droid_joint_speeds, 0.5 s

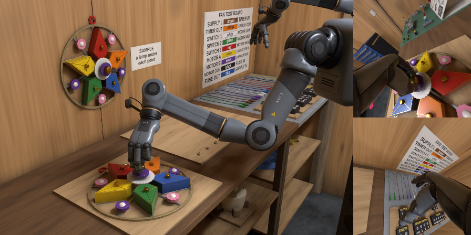R joints 97 38 -68 80 -112 83 -117, 604 54 343, 0 0 -100, 100 0 0, 96, tips 17 -13 122, 29 106 123, 6 107 125, -18 107 121. L joints -9 25 56 93 -18 -107 81, 105 730 93, -1 0 -100, 84 -54 -1, 19, tips 17 -28 123, 25 -62 125, 6 -65 125, -14 -43 56. Torso joints 674. Base. Camera -774 895 586, 89 -28 -36, -30 -95 0

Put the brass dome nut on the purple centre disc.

[0.00, 0.01, 0.00, 0.01, 0.00, 0.00, 0.01, 0.00, 0.000, 0.000, 0.000, 0.000, 0.000, 0.000, 0.000, 0.000, 0.000, 0.000, 0.000, 0.000, -0.21, -0.12, -0.02, 0.25, 0.19, 0.30, -0.41, 0.97, 0.000, 0.000, 0.000, 0.000, 0.000, 0.000, 0.000, 0.000, 0.000, 0.000, 0.000, 0.000, 0.000, 0.000, 0.000, 0.000]
